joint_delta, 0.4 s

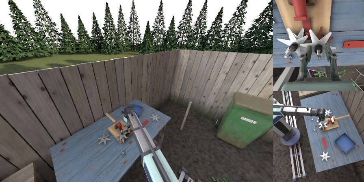R joints -36 92 128 123 0 -92 -25, 625 417 107, 0 0 -100, 87 -49 0, 42. Torso joints 663. Base. Camera 43 192 840, 85 21 -48, 24 -97 0

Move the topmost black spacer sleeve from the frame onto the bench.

R500499500500500501500460 B500500500
